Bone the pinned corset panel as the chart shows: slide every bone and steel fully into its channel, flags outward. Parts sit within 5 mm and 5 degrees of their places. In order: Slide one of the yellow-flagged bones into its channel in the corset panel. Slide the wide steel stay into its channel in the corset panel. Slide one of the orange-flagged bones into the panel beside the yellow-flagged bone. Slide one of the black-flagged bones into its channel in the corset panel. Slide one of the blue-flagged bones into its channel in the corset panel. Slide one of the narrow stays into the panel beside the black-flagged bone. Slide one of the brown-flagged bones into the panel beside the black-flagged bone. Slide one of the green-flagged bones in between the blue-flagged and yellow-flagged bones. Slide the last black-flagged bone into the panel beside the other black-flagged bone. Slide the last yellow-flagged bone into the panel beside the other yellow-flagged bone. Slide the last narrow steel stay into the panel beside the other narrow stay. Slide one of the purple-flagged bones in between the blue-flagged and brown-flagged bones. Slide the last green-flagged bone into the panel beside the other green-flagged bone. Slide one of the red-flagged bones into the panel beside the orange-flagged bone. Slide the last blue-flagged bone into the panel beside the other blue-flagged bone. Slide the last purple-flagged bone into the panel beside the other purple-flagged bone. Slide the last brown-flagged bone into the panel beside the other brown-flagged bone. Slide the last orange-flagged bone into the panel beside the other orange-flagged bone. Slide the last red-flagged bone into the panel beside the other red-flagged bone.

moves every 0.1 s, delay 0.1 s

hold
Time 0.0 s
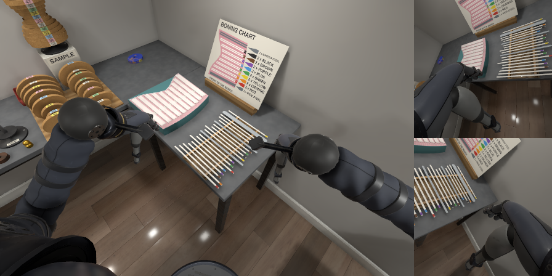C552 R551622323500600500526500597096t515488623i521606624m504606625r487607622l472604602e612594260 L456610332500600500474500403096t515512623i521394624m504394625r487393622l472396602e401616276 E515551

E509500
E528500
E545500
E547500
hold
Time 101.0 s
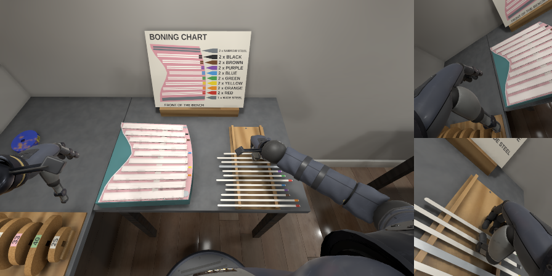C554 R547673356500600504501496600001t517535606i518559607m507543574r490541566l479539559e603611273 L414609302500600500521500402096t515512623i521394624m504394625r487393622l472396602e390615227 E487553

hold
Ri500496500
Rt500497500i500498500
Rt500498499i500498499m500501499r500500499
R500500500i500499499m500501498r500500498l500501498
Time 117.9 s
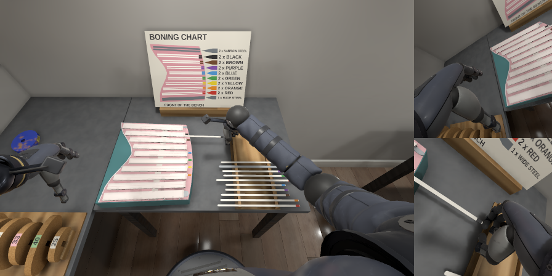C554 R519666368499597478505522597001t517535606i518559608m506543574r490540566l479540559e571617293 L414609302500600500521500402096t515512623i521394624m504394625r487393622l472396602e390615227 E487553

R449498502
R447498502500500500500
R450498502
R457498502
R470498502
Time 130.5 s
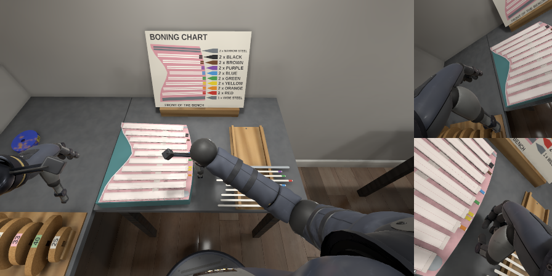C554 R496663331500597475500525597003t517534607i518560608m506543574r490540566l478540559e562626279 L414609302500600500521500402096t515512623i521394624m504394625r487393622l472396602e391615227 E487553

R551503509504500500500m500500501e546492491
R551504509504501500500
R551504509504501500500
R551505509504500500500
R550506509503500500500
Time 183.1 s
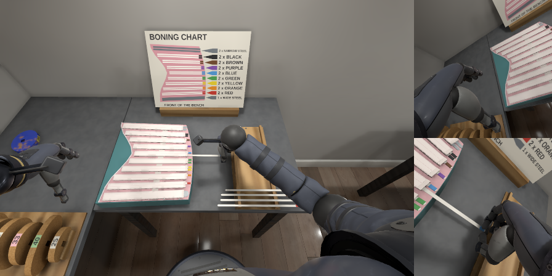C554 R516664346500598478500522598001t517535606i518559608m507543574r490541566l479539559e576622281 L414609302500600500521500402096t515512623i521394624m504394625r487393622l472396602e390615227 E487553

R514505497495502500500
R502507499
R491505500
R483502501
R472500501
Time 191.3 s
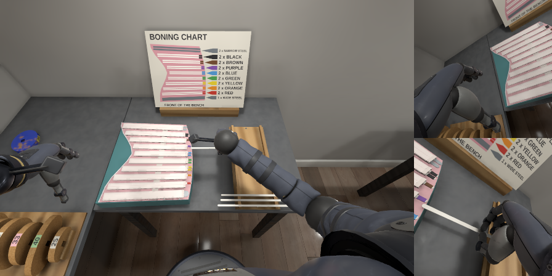C554 R512664357500600500513500599000t518537606i519554608m507543570r490540562l479539556e572624280 L414609302500600500521500402096t515512623i521394624m504394625r487393622l472396602e390615227 E487553

R484501500
R477500501
R468500501e476500509
R462501500
R461500501
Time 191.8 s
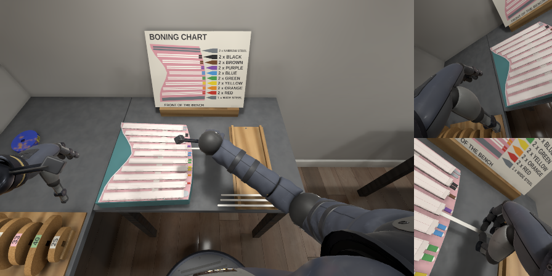C554 R499665358500600501513499599000t517537606i519554608m507543570r490540562l479539556e562624283 L414609302500600500521500402096t515512623i521394624m504394625r487393622l472396602e390615227 E487553

R469500500
R480500500
R491500500
hold
hold
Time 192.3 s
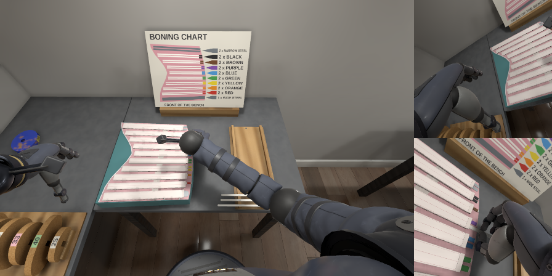C554 R487666358500600501513499599000t517537606i519554608m507543570r490540562l479539556e551624286 L414609302500600500521500402096t515512623i521394624m504394625r487393622l472396602e390615227 E487553

hold
Rt501501500i500499499
Rt500501500
Rt500499500i500501500
Rt500498500i500502500
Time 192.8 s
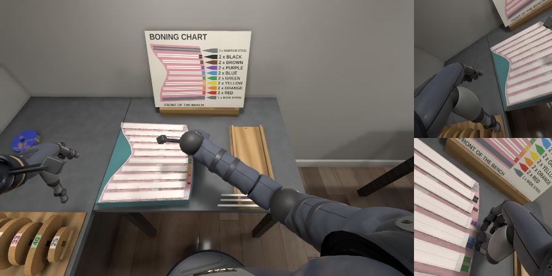C554 R487666358500600501513499599000t518537607i519554608m507543570r490540562l479539556e551624285 L414609302500600500521500402096t515512623i521394624m504394625r487393622l472396602e390615227 E487553

Rt500496500i500503500
Rt500499500i500505500m500500501r500500501
Ri499503500m500500502r500500502l500500502
Rm500500503
R501500500m500500503r500500502
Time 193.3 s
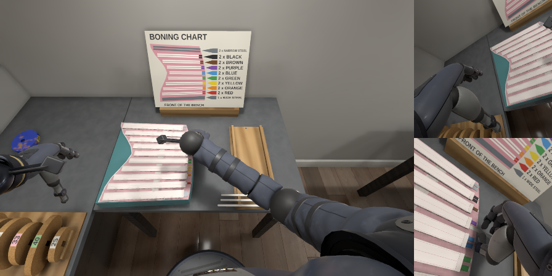C554 R488666358500600501513499599001t518535607i519559608m507543571r490540564l478539557e551624285 L414609302500600500521500402096t515512623i521394624m504394625r487393622l472396602e390615227 E487553

R504499500r500500502l501500501
R510498500l501500501
R520496500496498501500
R530494499491497501500l500500501
R538495498489496501500e530496503
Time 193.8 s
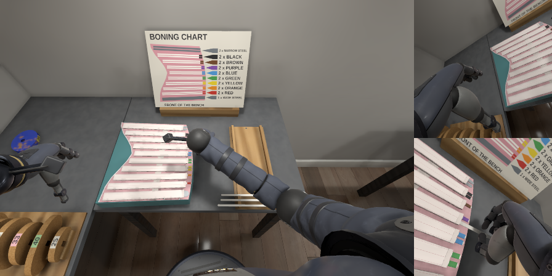C554 R494664357499600497511504599001t518535606i518559608m507543574r490540566l479539559e555624285 L414609302500600500521500402096t515512623i521394624m504394625r487393622l472396602e391615227 E487553

R541498495490496501500e534495501
R542500494491497500500
R541501493491497500500
R535501494492497501500
R527502495494497501500
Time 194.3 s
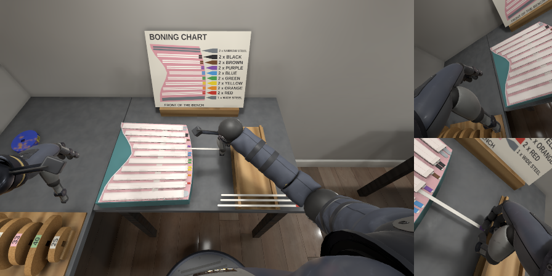C554 R516664354499598479504521598001t518535606i518559608m507543574r490540566l479539560e572622284 L414609302500600500521500402096t515512623i521394624m504394625r487393622l472396602e390615227 E487553

R515505497496499500500
R502508499
R492506500
R483501501
R471499501
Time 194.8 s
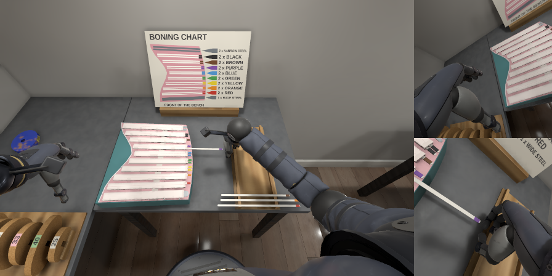C554 R517666352499597474503526597001t518535606i518559608m507543574r490540566l479539560e574622284 L414609302500600500521500402096t515512623i521394624m504394625r487393622l472396602e390615227 E487553

R461499501
R455498501
R454498501
R458498500
R464498500
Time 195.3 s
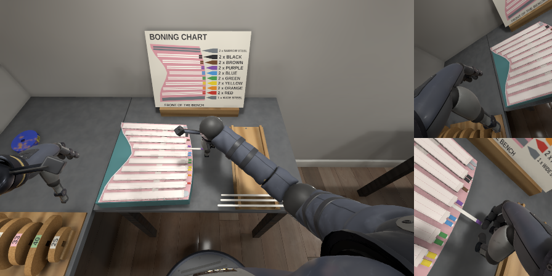C554 R497666353499597474503526596001t518535606i518559608m507543574r490540566l479539560e559622288 L414609302500600500521500402096t515512623i521394624m504394625r487393622l472396602e390615227 E487553

R474498502
R483497502
R490497501
R494498500
R495500500
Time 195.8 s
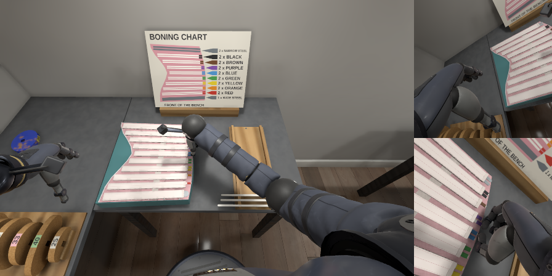C554 R486664354499597474503526597001t518535606i518559608m507543574r490540566l479539560e548621291 L414609302500600500521500402096t515512623i521394624m504394625r487393622l472396602e390615227 E487553

R495500500
R497500500
R498500500
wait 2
R504496499502499500500
R512493495503499500500e518503497
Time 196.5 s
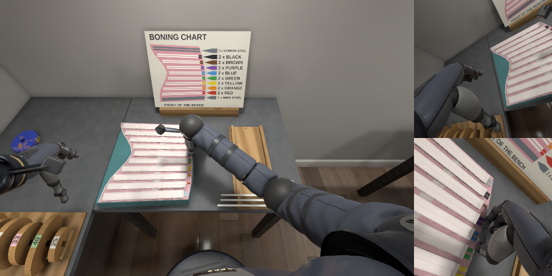C554 R484664354499597475503526597001t518535606i518559608m507543574r490540566l479539560e547621291 L414609302500600500521500402096t515512623i521394624m504394625r487393622l472396602e390615227 E487553

R526495486503500500500
R538498477503500500500
R542500471503499500500
R542502469503499500500
R542504469502500500500
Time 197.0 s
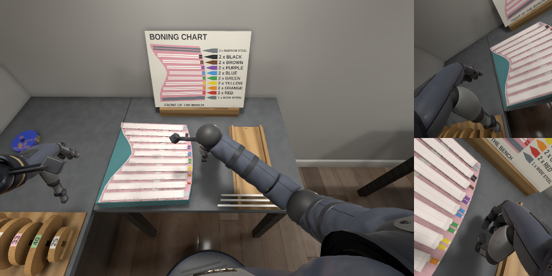C554 R499662345499598480502520598001t518535606i518559608m507543574r490540566l479539560e563624283 L414609302500600500521500402096t515512623i521394624m504394625r487393622l472396602e390615227 E487553

R542504469502500500500
R542504469503500500500
R542504468503500499500e547489468
R541504468503500500500
R541505469502499500500
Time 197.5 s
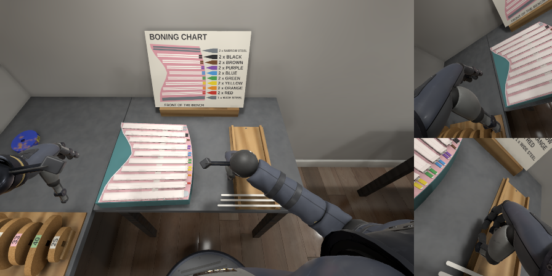C554 R524665326499599487502513599001t518535606i518559608m507543574r490540566l479539560e594621261 L414609302500600500521500402096t515512623i521394624m504394625r487393622l472396602e390615227 E487553

R540508470502499500500
R536510472
R527510479
R517508488
R508505495500500499500
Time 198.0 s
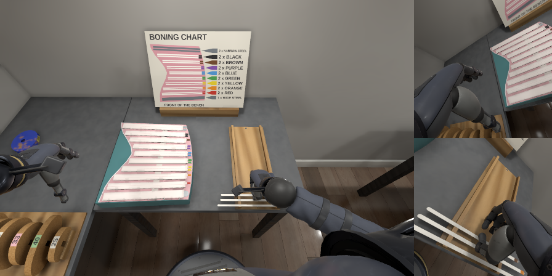C554 R541669313499599490501510599001t518535606i518559608m507543574r490540566l479539560e609611249 L414609302500600500521500402096t515512623i521394624m504394625r487393622l472396602e390615227 E487553

hold
hold
hold
R500505499500501500500
R500510499
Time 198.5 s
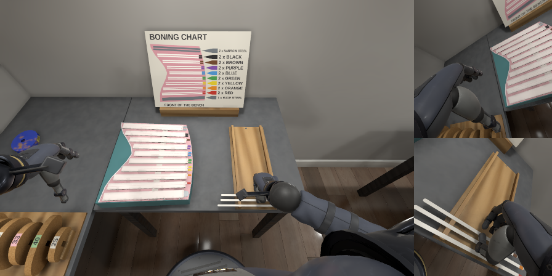C554 R543670312500599490501510599001t518535606i518559608m507543574r490540566l479539560e611609247 L414609302500600500521500402096t515512623i521394624m504394625r487393622l472396602e390615227 E487553

R500510499
R500506500501500500500e500500500
R500502502508500500500e500499493
R500500504514500499500
R500500501511500500500
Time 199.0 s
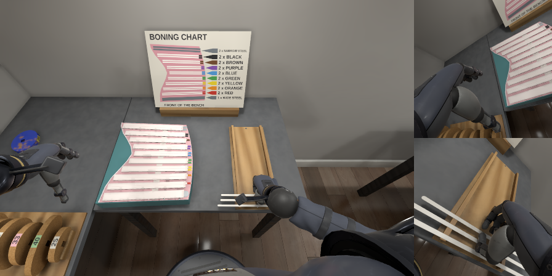C554 R543674312500600497502503600001t518535606i518559608m507543574r490540566l479539560e610610245 L414609302500600500521500402096t515512623i521394624m504394625r487393622l472396602e390615226 E487553

R500500500
hold
hold
hold
hold
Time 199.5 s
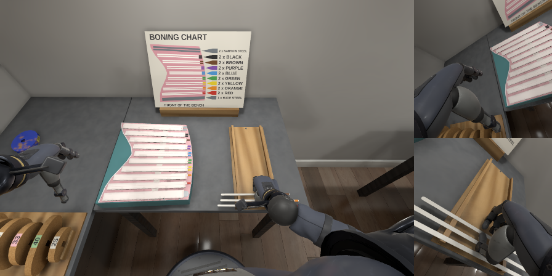C554 R543673313500600504502496600001t518535606i518559608m507543574r490540566l479539560e610610242 L414609302500600500521500402096t515512623i521394624m504394625r487393622l472396602e390615226 E487553

Rt500504500i501495500
hold
Ri501495499
Rt500498500i500499499
Rt500499499i500498499m500500499r500500499l500500499
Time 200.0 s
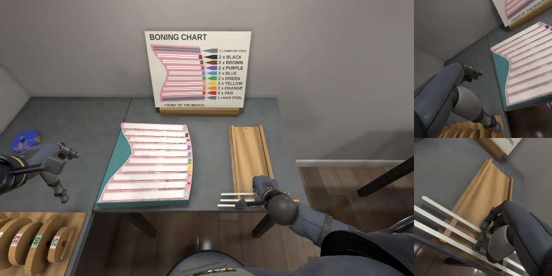C554 R543674313500600504502496600000t517538607i519555608m507543574r490540566l479539560e610610242 L414609302500600500521500402096t515512623i521394624m504394625r487393622l472396602e390615227 E487553

Rm500500498r500500498l500500498
Rt500501499i500498499r500500497
R500497500m500500498l500501498
R500491501
R499483503
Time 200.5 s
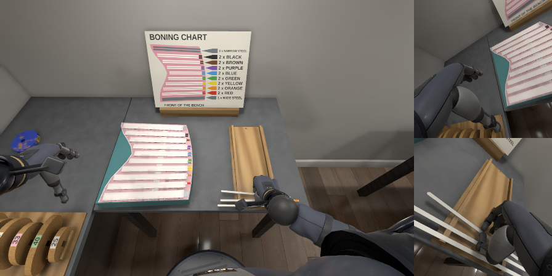C554 R543673313500600504502496600000t517536606i519554608m507543571r490540563l478540557e610610242 L414609302500600500521500402096t515512623i521394624m504394625r487393622l472396602e390615227 E487553

R496478508m500500499r500500499l501500499
R489478522
R482482536499501500500e481517532
R478490543e474520537
R477496545499500500500
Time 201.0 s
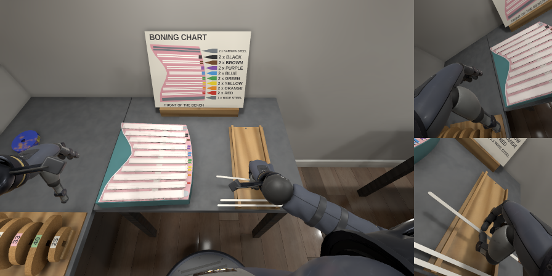C554 R538662325500600504503496600000t517536606i519554608m507543570r490540562l479540556e606613250 L414609302500600500521500402096t515512623i521394624m504394625r487393622l472396602e390615227 E487553

R477499546499500501500
R477500545499501501500
R477500545499501501500
R477500545
R479500542500500500500e471500533
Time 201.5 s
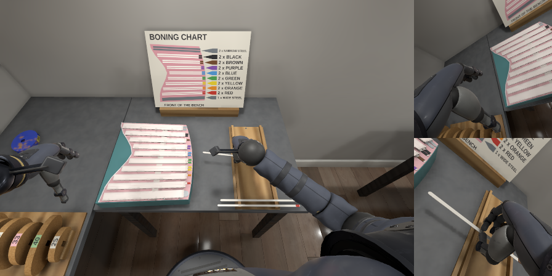C554 R525662349499600501504499600000t517536606i519554608m507543570r490540562l479540556e589621270 L414609302500600500521500402096t515512623i521394624m504394625r487393622l472396602e390615227 E487553

R482500536499500500500e475498530
R487499526e481498520
R492499516e488499511
R497499507501501501500e496499504
hold
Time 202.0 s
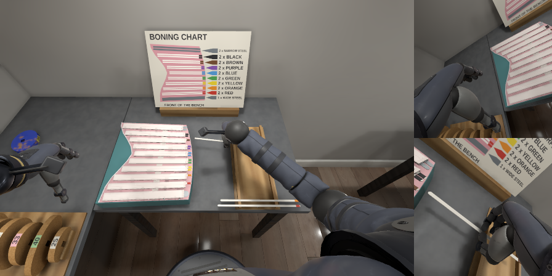C554 R518662364499600500504500600000t517536606i519554608m507543570r490540562l479540556e576621283 L414609302500600500521500402096t515512623i521394624m504394625r487393622l472396602e390615227 E487553

hold
R500500500500499500500
R497501500500494497500
R493502501500490495500
R491503501500492496500
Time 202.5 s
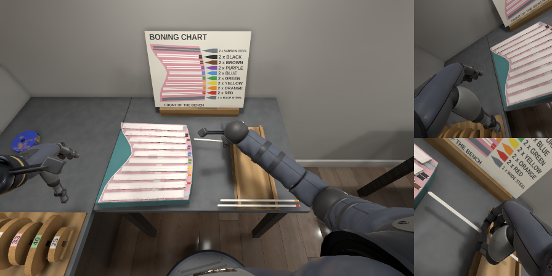C554 R517663365502600500496500600000t517536606i519554608m507543570r490540562l479540556e576620285 L414609302500600500521500402096t515512623i521394624m504394625r487393622l472396602e390615227 E487553

R490503500
R489505500
R488507500
R486505500
R484501500
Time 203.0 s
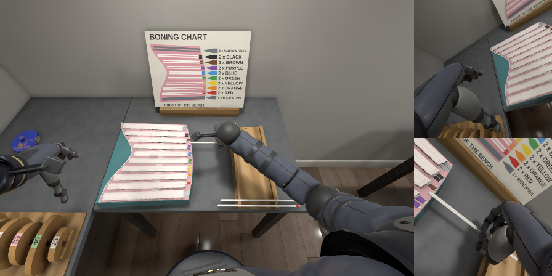C554 R511665365503600500493500600000t517536606i519554608m507543570r490540562l479540556e572621286 L414609302500600500521500402096t515512623i521394624m504394625r487393622l472396602e390615227 E487553

R477501501
R469501501
R460500501
R457500501
R464500500
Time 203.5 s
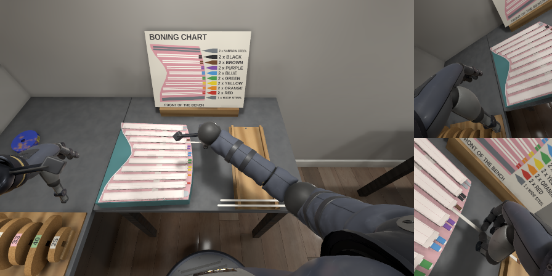C554 R495666365503600500493500600000t517536606i519554608m507543570r490540562l479540556e560622289 L414609302500600500521500402096t515512623i521394624m504394625r487393622l472396602e390615227 E487553

R476500500
R489500500
hold
R500500500
hold
